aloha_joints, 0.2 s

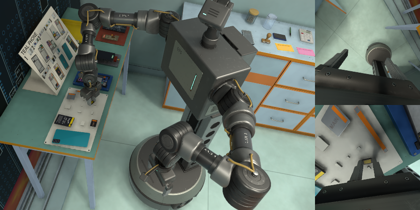R joints 84 38 -112 107 -67 -12 38, 460 -274 820, 0 0 -100, -87 -49 0, 27. L joints 115 53 -106 131 -84 14 166, 408 335 1039, 0 0 -100, 0 -100 0, 110. Torso joints 759. Base. Camera 738 650 2011, -39 -50 -77, -88 46 15
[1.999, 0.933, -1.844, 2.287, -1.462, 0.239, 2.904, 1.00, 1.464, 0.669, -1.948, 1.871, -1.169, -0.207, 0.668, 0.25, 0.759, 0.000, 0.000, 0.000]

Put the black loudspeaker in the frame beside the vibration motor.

[1.999, 0.934, -1.844, 2.288, -1.462, 0.239, 2.904, 1.00, 1.476, 0.675, -1.944, 1.885, -1.180, -0.201, 0.676, 0.20, 0.759, 0.000, 0.000, 0.000]
